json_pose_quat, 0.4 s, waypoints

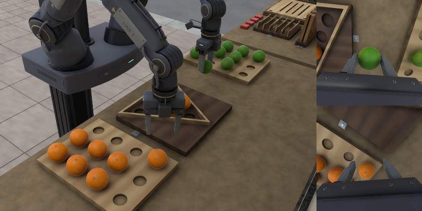R 547 -221 104, 0 0 -100, 76 65 0, 70. L 445 200 105, 0 0 -100, -1 100 0, 56. Base. Camera 952 -806 701, -48 66 -58, 79 61 3
{"right": {"position": [0.547, -0.221, 0.104], "rotation": [0.002, -0.420, -0.908, -0.001], "gripper": 0.070}, "left": {"position": [0.445, 0.200, 0.105], "rotation": [0.002, 0.005, -1.000, -0.001], "gripper": 0.056}, "base": [0.000, 0.000, 0.000]}

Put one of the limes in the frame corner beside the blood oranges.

{"right": {"position": [0.573, -0.275, 0.096], "rotation": [-0.001, -0.420, -0.908, 0.001]}, "left": {"position": [0.479, 0.106, 0.105], "rotation": [0.001, 0.000, -1.000, 0.000], "gripper": 0.053}}
